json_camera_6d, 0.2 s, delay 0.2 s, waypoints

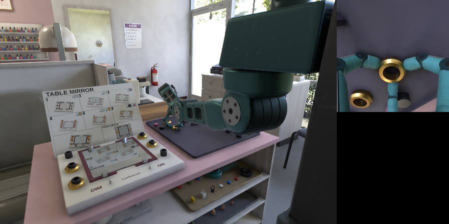R 45 97 1088, 2 95 31, -74 22 -63, 43, tips 0 -32 137, 25 14 136, -25 14 136. Base. Camera 427, -2 -95 -30
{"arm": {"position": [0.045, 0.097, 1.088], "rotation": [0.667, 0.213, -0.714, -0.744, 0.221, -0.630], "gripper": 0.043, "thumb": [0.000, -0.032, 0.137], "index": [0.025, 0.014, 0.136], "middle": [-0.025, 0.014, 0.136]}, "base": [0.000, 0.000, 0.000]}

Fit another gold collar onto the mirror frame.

{"arm": {"position": [0.043, 0.078, 1.081], "rotation": [0.668, 0.212, -0.713, -0.744, 0.221, -0.631], "gripper": 0.028, "thumb": [0.000, -0.028, 0.136], "index": [0.018, 0.011, 0.132], "middle": [-0.018, 0.011, 0.133]}, "base": [0.000, 0.000, 0.000]}
